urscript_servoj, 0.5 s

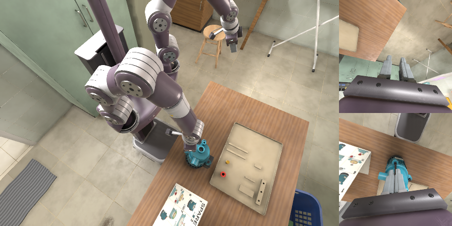R joints -12 9 32 114 1 26 -16, 356 -124 284, 0 1 -100, -47 89 1, 5. L joints 42 -11 24 120 -1 20 -20, 328 429 421, 32 30 -90, -38 91 16, 24. Torso joints 818. Base. Camera 395 -318 1004, -25 37 -89, 86 51 -3
servoj([-0.2106, 0.1488, 0.5593, 1.9818, 0.0152, 0.4530, -0.2870]) # right
rq_move(241) # right
servoj([0.7283, -0.1883, 0.4235, 2.0959, -0.0155, 0.3562, -0.3498]) # left
rq_move(191) # left
set_torso([0.818])
set_base([0.000, 0.000, 0.0000])

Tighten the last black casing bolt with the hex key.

servoj([-0.2097, 0.1439, 0.5663, 1.9812, -0.0033, 0.4426, -1.4602]) # right
rq_move(255) # right
set_base([0.000, 0.000, 0.0006])
